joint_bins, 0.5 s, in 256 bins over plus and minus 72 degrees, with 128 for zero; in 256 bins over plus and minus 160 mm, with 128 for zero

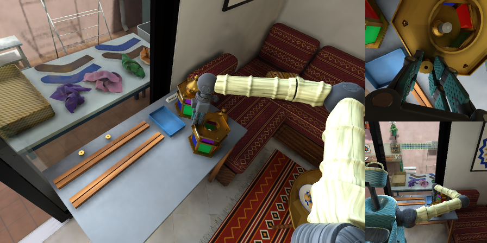R joints 104 72 63 108 -90 -76 160, 662 -466 191, 0 0 -100, -82 57 0, 23. Torso joints 762. Base. Camera 278 83 948, 42 -48 -77, -63 -76 13

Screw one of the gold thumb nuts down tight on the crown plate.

127 128 129 128 128 128 83 74 129 128 128 128
